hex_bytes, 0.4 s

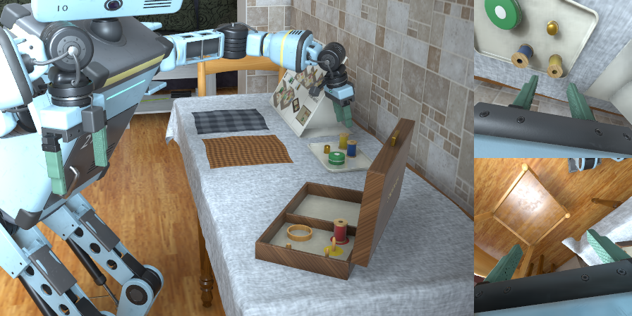R -260 377 879, 0 100 0, 34 0 94, 110. L 326 560 1694, 25 97 7, -28 0 96, 50. Base. Camera 658, 0 37 93, 100 1 0

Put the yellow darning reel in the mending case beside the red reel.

80080080080080080000080481A82A7EB7E87F38C6800800800
